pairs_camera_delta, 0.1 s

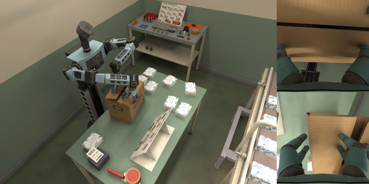R -73 56 1453, -19 62 76, -92 -38 8, 80, tips 19 -48 131, 19 48 131, -19 49 131, -19 -48 131. L -168 -55 1553, 6 71 71, -34 68 -65, 112, tips 19 93 114, 19 -94 113, -19 -92 115, -19 94 113. Base. Camera 1338, -6 -70 -72

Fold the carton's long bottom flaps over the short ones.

R: position x=+1 y=+1 z=+1 rotation rx=+0.1 ry=+0.2 rz=-0.2 grip=+2 index index_x=+0 index_y=+2 index_z=+0 middle middle_x=+0 middle_y=-1 middle_z=+0 ring ring_x=+0 ring_y=+1 ring_z=+0 | L: position x=+1 y=+2 z=+3 rotation rx=+0.6 ry=-0.2 rz=-0.4 thumb thumb_x=+1 thumb_y=+0 thumb_z=+0 middle middle_x=+0 middle_y=-2 middle_z=-2 ring ring_x=+0 ring_y=+0 ring_z=+0
